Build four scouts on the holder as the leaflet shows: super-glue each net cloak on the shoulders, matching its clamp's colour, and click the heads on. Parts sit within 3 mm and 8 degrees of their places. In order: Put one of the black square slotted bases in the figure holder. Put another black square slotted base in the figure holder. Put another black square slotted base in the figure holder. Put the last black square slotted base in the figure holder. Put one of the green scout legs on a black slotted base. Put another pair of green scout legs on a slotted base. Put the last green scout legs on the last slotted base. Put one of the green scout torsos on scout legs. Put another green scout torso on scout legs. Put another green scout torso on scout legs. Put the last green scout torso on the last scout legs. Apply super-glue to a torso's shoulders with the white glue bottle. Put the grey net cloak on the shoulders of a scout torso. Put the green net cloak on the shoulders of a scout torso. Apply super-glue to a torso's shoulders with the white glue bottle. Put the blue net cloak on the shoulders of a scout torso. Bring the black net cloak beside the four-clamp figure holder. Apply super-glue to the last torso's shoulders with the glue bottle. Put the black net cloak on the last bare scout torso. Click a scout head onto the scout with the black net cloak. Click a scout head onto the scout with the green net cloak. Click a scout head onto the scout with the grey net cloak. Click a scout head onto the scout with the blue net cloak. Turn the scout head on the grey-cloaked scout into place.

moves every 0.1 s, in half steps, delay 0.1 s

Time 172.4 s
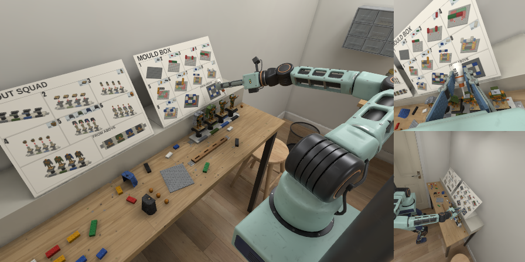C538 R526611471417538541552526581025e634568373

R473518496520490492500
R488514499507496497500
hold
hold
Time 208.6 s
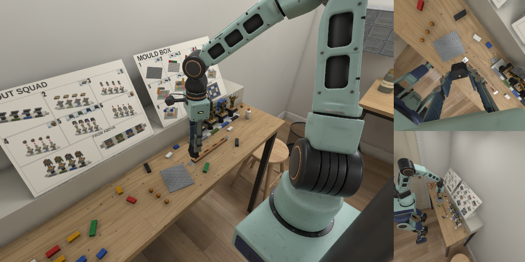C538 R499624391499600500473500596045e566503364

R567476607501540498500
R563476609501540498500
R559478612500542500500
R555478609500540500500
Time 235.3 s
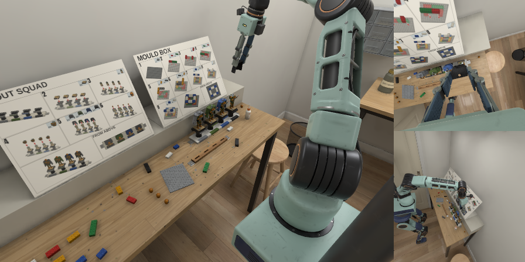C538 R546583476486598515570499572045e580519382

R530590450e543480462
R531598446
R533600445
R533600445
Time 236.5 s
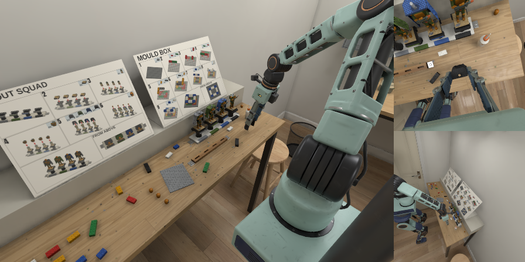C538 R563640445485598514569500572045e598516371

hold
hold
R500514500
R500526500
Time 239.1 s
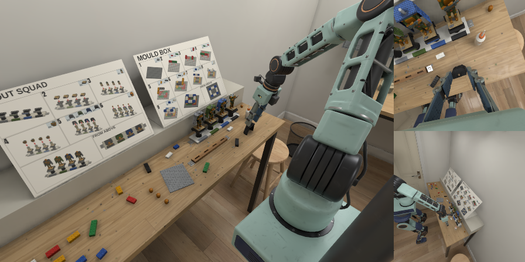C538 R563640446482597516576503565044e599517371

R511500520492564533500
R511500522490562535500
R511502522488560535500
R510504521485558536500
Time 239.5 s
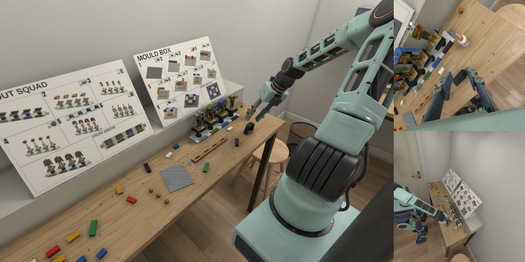C538 R566640452467591523594530517044e607521369

R509504518482558536500
R511502520481556538500
R510502521480554540500
R510504521477552540500
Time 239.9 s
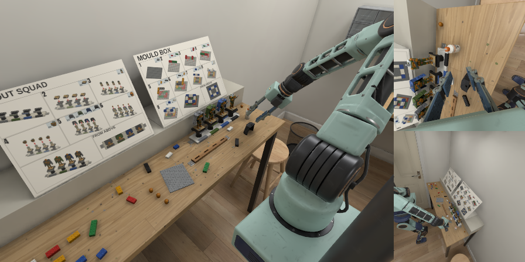C538 R568641456454584529580553472044e615527369

R511504522473552542500
R511504520472550544500
R511504520470548543500e536544498
R511504520469546542500
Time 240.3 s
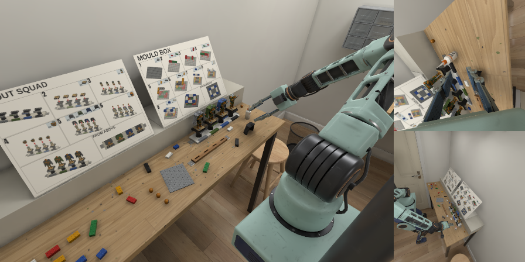C538 R570642461442574534542563435044e622535369

R511506520466544545500
R511506520465542546500
R511506520464540545500
R511508520464538545500
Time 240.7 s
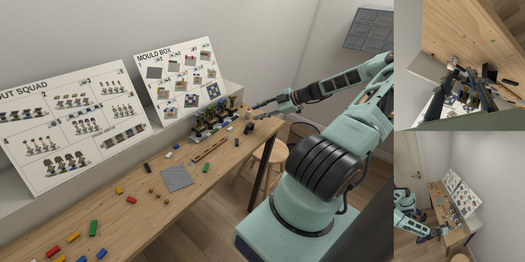C538 R572643465431562538496550413044e628544370

R511510520461536546500
R512512518462532544500
R507512515469524537500
R505516511477516526500
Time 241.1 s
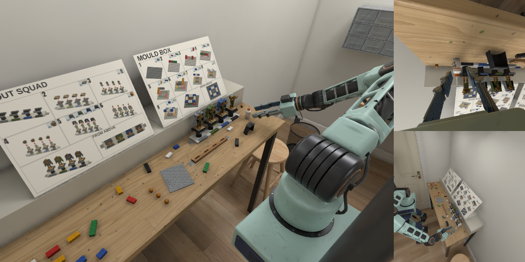C538 R575645469424549542460515410044e630554372

R503510507488510514500
hold
hold
hold
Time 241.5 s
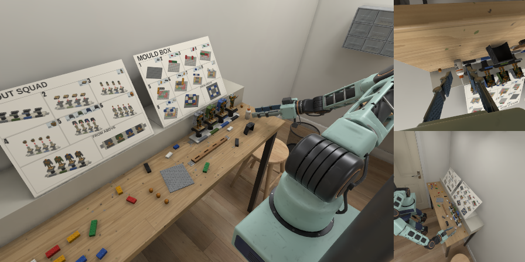C538 R575647470421544544451500413044e631558374

R491506506
R480510511
R471514514
R469516517e494520515
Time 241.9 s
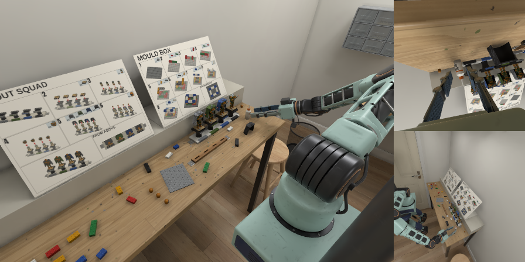C538 R573648472421544544451500413044e630559375

R471516517
R476514513500500500500
R484508509
R491504506
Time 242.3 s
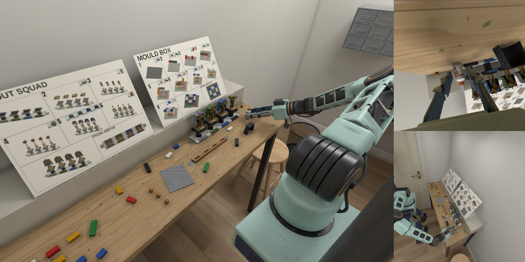C538 R567651475421544543452500412044e629563378

R496502502
hold
hold
R500500500500500500479
hold
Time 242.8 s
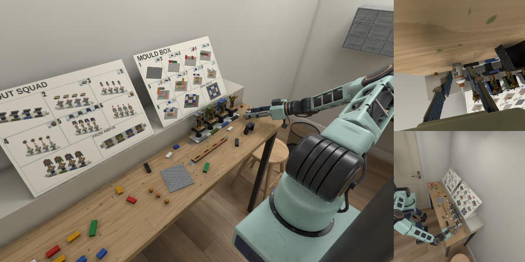C538 R566652476421544544452500412044e628564379

hold
hold
hold
hold
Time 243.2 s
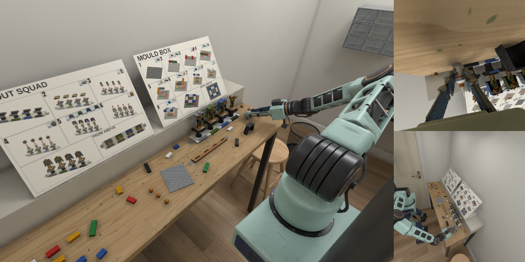C538 R566652476421544544452500412025e628564379

R500500500500500500497
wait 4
R500486500
R500472500501498498500
R500460500515492493500
R498454499529484486500
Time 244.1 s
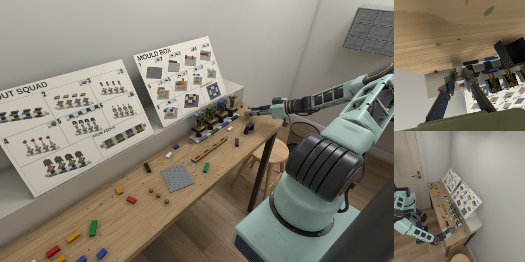C538 R566649476421544543452501412025e628561379

R498452499542476478500
R497454500551472472500
R493454503555470473500
R493454503558468472500
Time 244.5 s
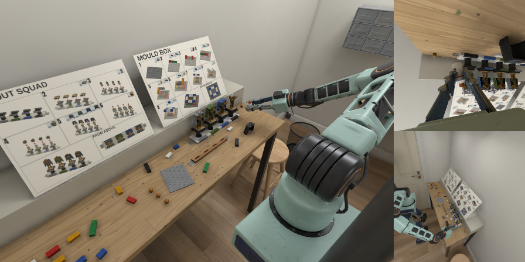C538 R565639476421544543469533411025e629557375

R492454501558468472500e513498482
R489456502557470471500e514500480
R486456502555470473500
R483456503557470474500
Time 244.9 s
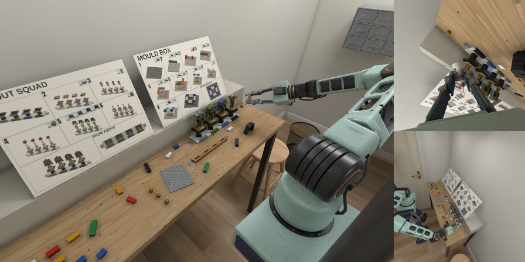C538 R563629476420542543501572430025e632556371

R482460505557472474500
R479462505557472474500
R474464506558470472500
R471468507558472472500
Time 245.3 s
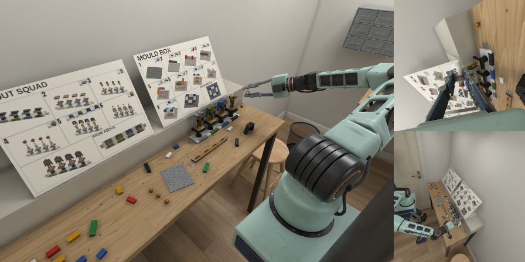C538 R559620477419541542530591470025e633556369

R467470509558472472500
R465472508557472474500
R462478510558472472500
R462482510558472472500
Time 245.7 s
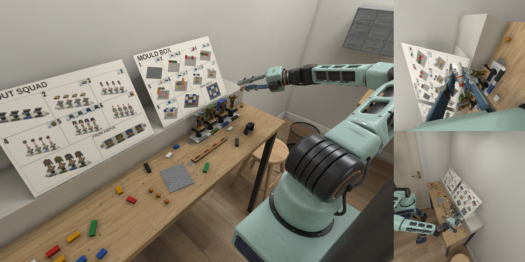C538 R552613479418539542550584519025e634558370

R459484510558472472500
R459486510557474474500
R456490511557474474500
R458494512558474472500e493534520
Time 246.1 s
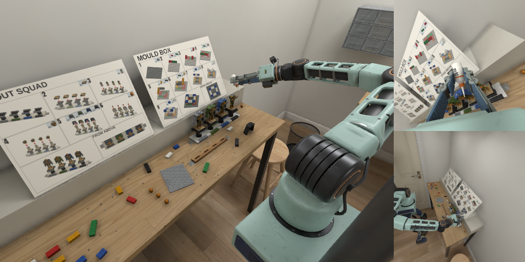C538 R543610481417539541556555562025e633562373

R458502512560472473500e492540521
R462512510556474476500e491536520
R473522508539484483500e493536517
R483526503521492490500
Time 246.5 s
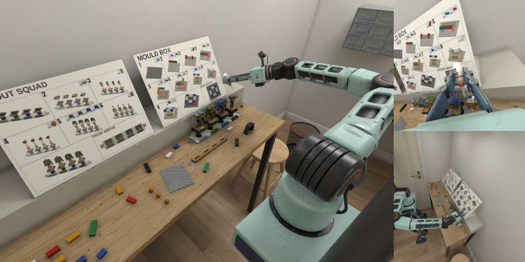C538 R534610484417538540547511588025e631569378

R496516502
hold
R500500500500500500500
hold
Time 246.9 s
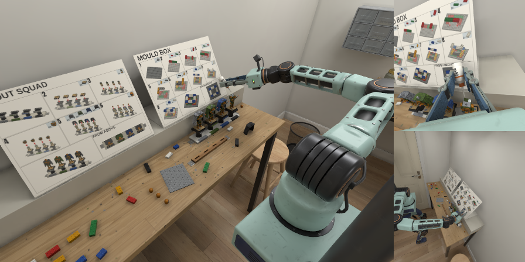C538 R532614484417537541544500590025e630574379

R498502499
R498510496
R496520492
R499520492
R501514496
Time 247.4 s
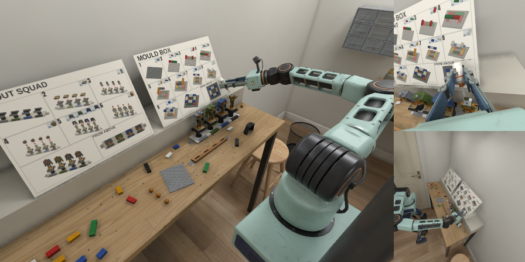C538 R531616484417537541544500590025e631575379

hold
hold
R497494505
R496488509
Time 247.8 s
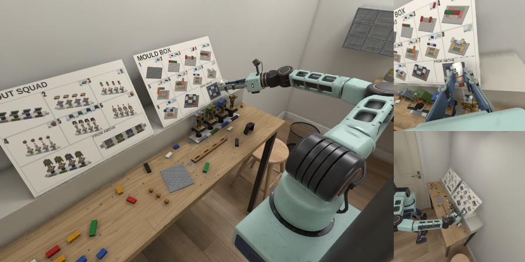C538 R532618483417537541544500590025e631576378

R504490515
R513496516
R513502509
R510504500
